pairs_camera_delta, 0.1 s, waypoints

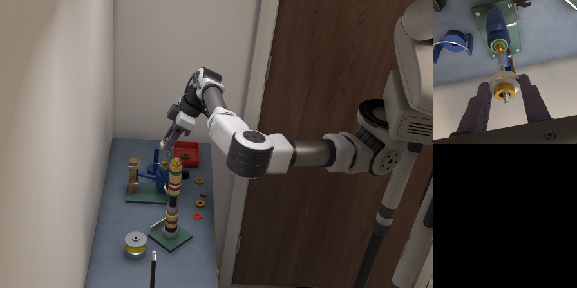R -139 -7 1737, -51 72 47, 3 56 -83, 35. Camera 1189, 10 -82 -56

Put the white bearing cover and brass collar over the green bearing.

position x=-3 y=+30 z=+20 rotation rx=+0.3 ry=-0.3 rz=+0.0 grip=-35
